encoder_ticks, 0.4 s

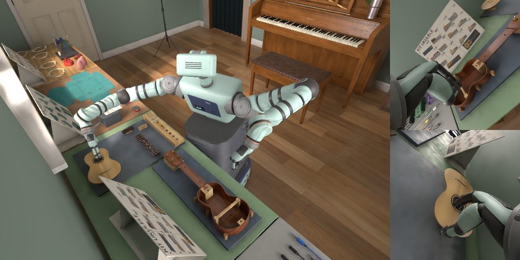R joints 66 70 -27 72 125 -89 -18, 648 -368 68, 0 -1 -100, 59 80 0, 55, tips 13 4 105, 19 71 105, 6 74 105. L joints 61 131 -36 124 135 -51 17, 472 354 202, -1 0 -100, -94 35 1, 0, tips 18 -37 68, 15 -41 105, 5 -37 62. Torso joints 90. Base. Camera 1092 624 1003, -60 -45 -66, -55 83 -7
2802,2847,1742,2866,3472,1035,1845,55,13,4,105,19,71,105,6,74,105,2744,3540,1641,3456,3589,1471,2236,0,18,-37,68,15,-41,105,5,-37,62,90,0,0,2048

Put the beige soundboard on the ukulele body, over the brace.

2766,2949,1761,3109,3490,1078,2014,40,13,22,104,19,62,105,5,63,104,2743,3539,1641,3456,3588,1471,2237,0,19,-37,68,14,-41,105,5,-37,62,90,0,0,2048
